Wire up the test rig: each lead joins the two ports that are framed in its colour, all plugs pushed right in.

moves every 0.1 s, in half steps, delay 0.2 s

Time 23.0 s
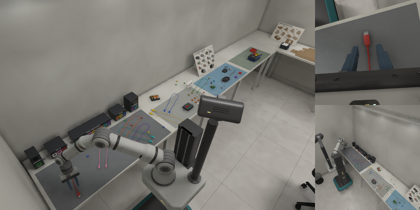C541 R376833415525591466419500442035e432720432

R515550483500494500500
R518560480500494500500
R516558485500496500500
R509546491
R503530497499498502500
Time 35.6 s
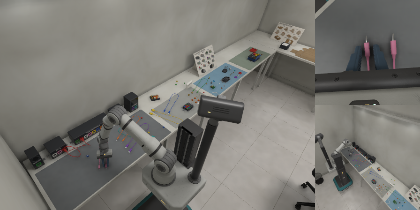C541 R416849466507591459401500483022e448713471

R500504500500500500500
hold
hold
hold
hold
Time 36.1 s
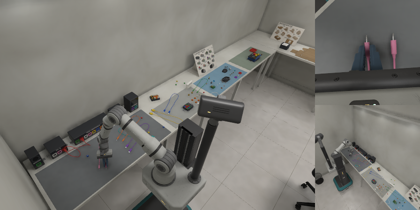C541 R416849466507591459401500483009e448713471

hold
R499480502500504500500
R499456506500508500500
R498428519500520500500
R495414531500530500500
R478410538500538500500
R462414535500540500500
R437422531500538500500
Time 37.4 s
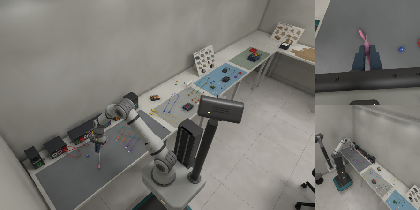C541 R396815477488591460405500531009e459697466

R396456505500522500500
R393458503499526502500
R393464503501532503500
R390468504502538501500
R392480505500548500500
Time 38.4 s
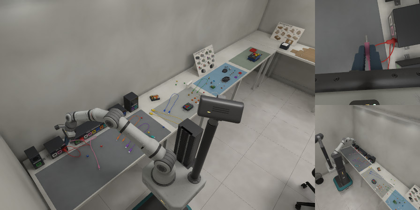C541 R345801480467591476442500581009e444711461

R470540504500566500500
R477542503502564501500
R483546503502564501500
R485548504500564500500
R485550504499566502500
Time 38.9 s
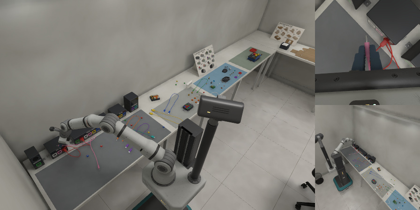C541 R335809481459591498496500600009e439716456

R485556504499566502500
R485562504500564500500
R486568507500560500500
R488570508500548500500
R490568507499532502500
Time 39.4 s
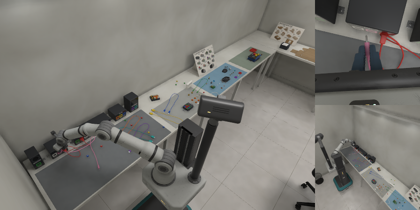C541 R330825482466591523555500584009e430732449

R492558507499518502500
R495546506
R497526503
hold
R500500500
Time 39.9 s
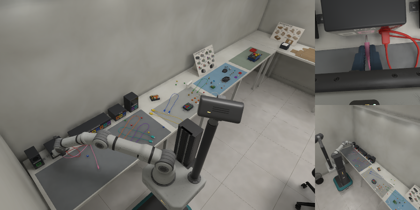C541 R328840484471591529571500570009e426746449

hold
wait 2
R499500502
R496502505
R495502506
R495500506
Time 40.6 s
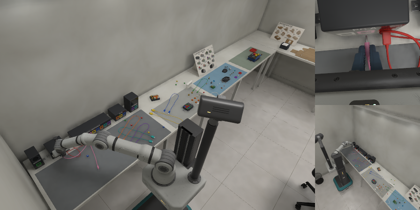C541 R328841484471591529571500570009e426747449

R495498506
R494500508
R492500507
R495500506502500501500
hold
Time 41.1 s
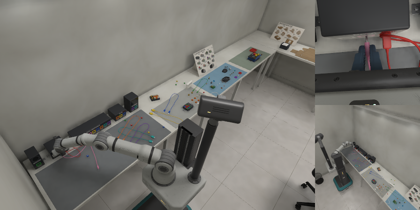C541 R326841485471591529571500571009e426750450

hold
R494500508
R490500511501500503500
R487500514
R487500514
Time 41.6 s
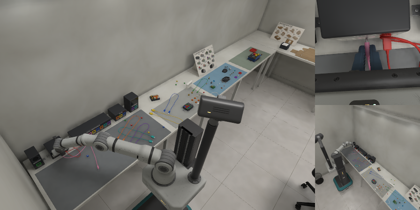C541 R325841486471591529571500571009e426752450

R484502519503500503500
R481504522505500504500
R482504520
hold
R493502510
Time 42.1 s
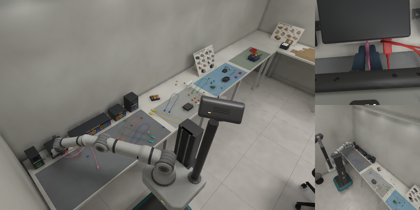C541 R324841487471591530571500571009e426756451

R497500505501500503500
hold
R498500504500500500500
hold
hold
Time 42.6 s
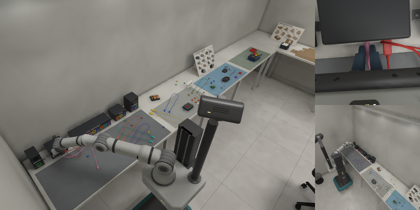C541 R324841487470591529571500571009e426754451

R499498502
R500498500500500500510
hold
hold
hold
hold
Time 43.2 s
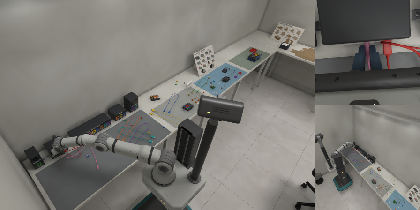C541 R324841487471591529571500571009e426754451

hold
R502500501
hold
R502496501
R504478495
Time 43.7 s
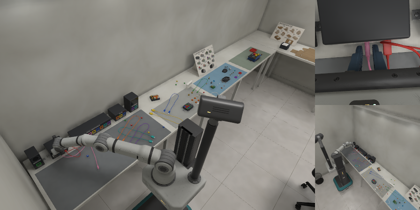C541 R324841487471591529571500571019e426754451

R508454493500496500500
R516430494500480500500
R524420500500462500503
R529422504500448500500
R528432506500442500505
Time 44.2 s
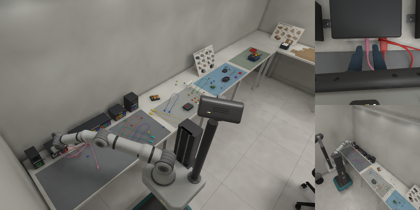C541 R327829486467591525560500580019e429737451

R527442508499438497500
R529448509499436497500
R531454510500436500500
R532458506500436500503
R537468502500436500500
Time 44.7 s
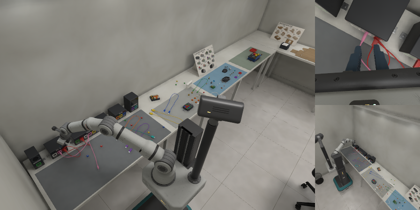C541 R335813488459591504510500599024e438720458

R544478496500436500500
R550490492500436500500
R554496488501436498500
R558506485501436498500
R562512480500436500503
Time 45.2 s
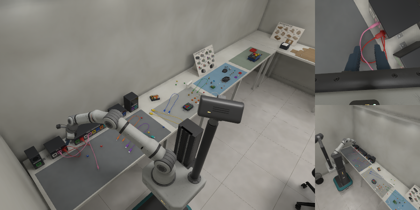C541 R345808487462591483460500592027e443714463

R567518478500436500500
R570522477500436500500
R573528476500436500500
R573532474498436499500
R576536473499436497500
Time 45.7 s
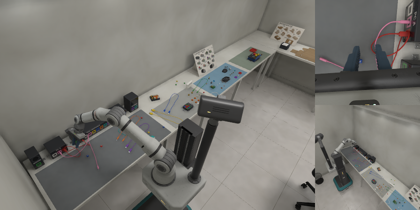C541 R364813482478591464414500551030e447711467

R580540471501436498500
R582544470500436500500
R582544470500436500500
R582548470500438500500
R578546470501444498500
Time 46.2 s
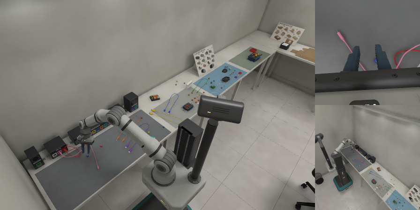C541 R382823475499591458400500502030e447711467

R564538477499454497500
R542526484500468500500
R521514492500482500500
R508504497
hold
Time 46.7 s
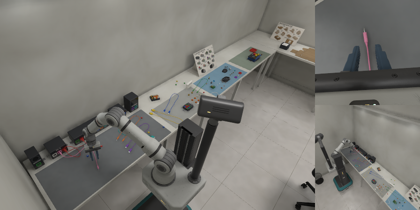C541 R399832469516591461408500461030e446711465

hold
R503516493500500500497
R508534484500498500493
R512554475500494500500
R514562474500494500500
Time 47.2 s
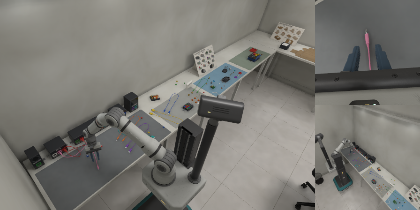C541 R399836467517591461408500460029e445713465

R513558477500496500500
R506548487500496500500
R503530495
R501518498
hold
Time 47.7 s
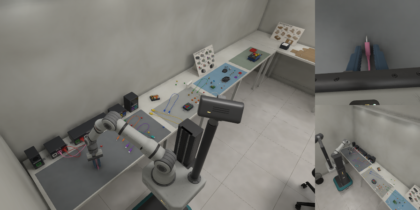C541 R402848463519591462410500456023e441719464

hold
hold
R500504500500500500477
hold
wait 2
R502504501
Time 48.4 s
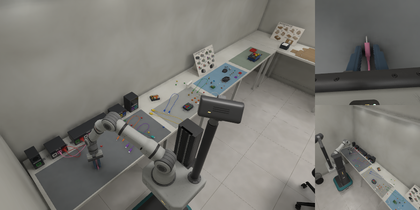C541 R402849463518591462410500456018e440721464

hold
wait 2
R497480503500506500500
R488456508500514500500
R471432515500528500500
R457424522500542500500
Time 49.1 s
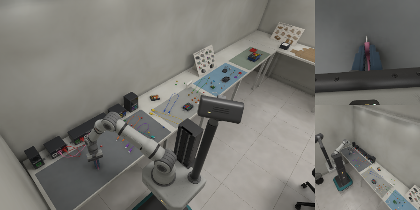C541 R401848463518591462409500458009e440720464

R441420528500554500500
R437420531500562500500
R434422533500566500500
R433422535500566500500
R432424537499564502500
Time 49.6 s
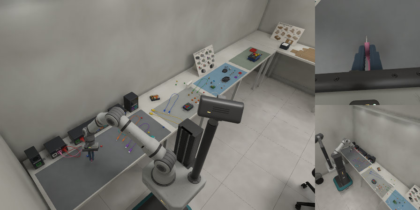C541 R388827470500591458400500502009e448708465

R438428540499564502500
R445438543500566500500
R451448544500566500500
R458458547502566501500
R466468550502566501500
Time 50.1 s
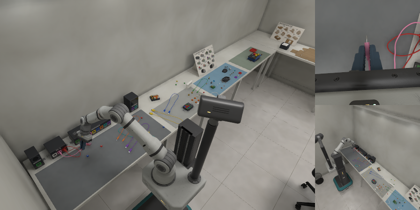C541 R372809480477591465418501557009e453702465

R475480554500566500500
R482492558500566500500
R492504560500566500500
R502514563500566500500
R511526567500566500500
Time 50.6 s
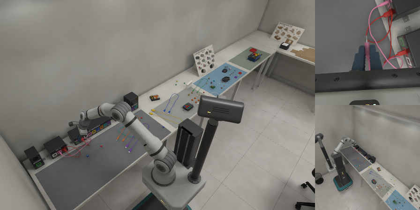C541 R365804494461591485464500593009e455699465

R518538570500566500500
R526550573500564500500
R530554573502564501500
R532558574502564501500
R532562570500564500500
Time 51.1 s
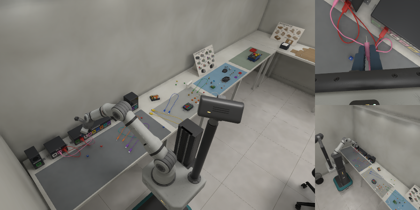C541 R369813512459591508521501598009e455703470

R528566564500556500500
R522566557500548500500
R515564544500536500500
R507562532500524500500
R501558518500512500500
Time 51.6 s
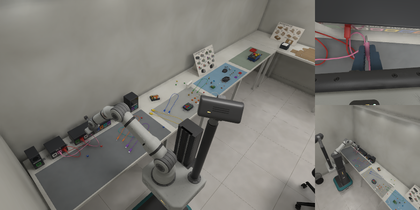C541 R375827527467591526562500578009e452711475

R498548508
R498528504500502500500
hold
hold
hold
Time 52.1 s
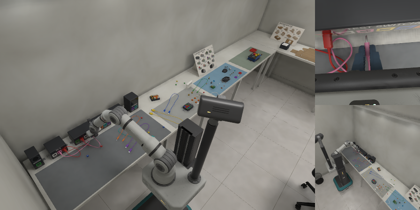C541 R376841532471591529571500571009e448722479

hold
R496500500
R493502501
R492502503
R494500504
R495498506
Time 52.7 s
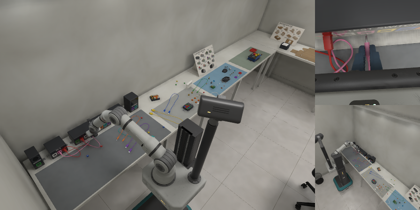C541 R375841532471591529571500571009e447722479

R495500506
R492500507
R492500507502498501500
hold
hold
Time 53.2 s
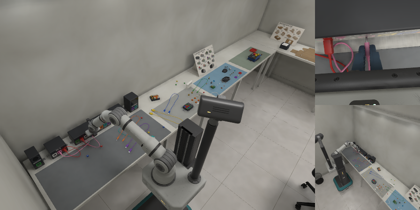C541 R373841534471591529571500571009e447724479

hold
R493500506
R489500510
R488500512501500503500
R488500512503500503500
R484502517
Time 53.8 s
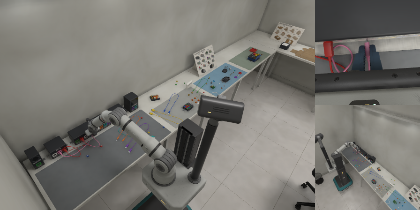C541 R373841535471591529570500571009e446725480

R480502519505500504500
hold
hold
R491500509501500503500
R496500505500500500500
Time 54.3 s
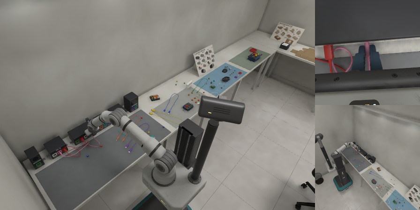C541 R372841536470591530571500571009e446727480

R497498503
hold
hold
R497498501
R500498500500500500510
hold
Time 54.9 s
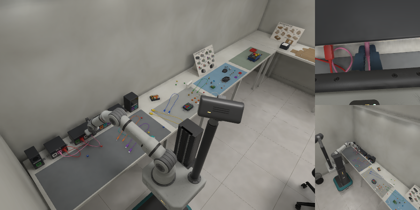C541 R372841536471591529571500571009e446726480

hold
hold
R501496498
R504476495
R511456494
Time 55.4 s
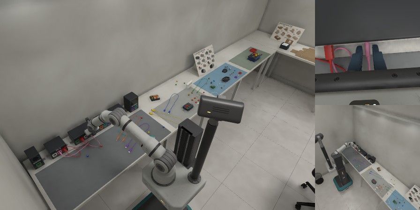C541 R372841535471591529571500571019e446726480

R535444501
R560450512500500500503
R582466527
R596486536500500500505
R603498543
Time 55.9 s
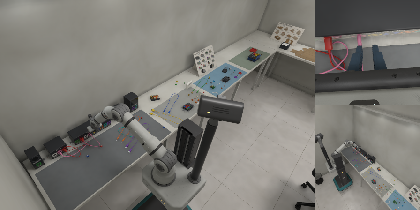C541 R383829537470591530570500571022e454713480

R607502545
R607504545
R607504545500500500505
R605504544
R607504545
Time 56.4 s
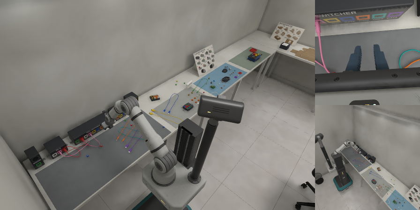C541 R407830547470591530571500571028e465706486

R608506543
R607506545500500500504
R605504544
R606504542
R604504542501500498500
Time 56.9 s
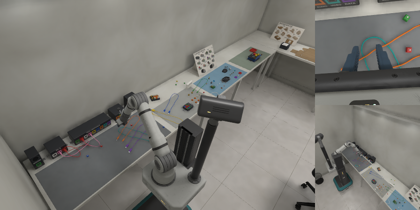C541 R437831560470591529571501571033e483703496

R598504541501500498503
R578504532
R554504521
R528502511
hold
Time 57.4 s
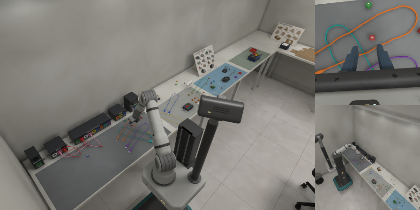C541 R459832569470591530571500571036e496703502

hold
hold
hold
R492514507502504501497
R482530516502508501491
